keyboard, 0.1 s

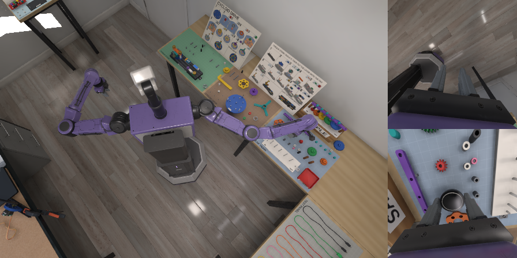R 612 1330 400, 0 100 1, -74 0 -67, 55. L -653 1264 689, 0 100 0, 2 0 100, 31. Base. Camera 1374, -3 95 31, 100 4 0

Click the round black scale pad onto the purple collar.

R> a4 r19 w12 x9
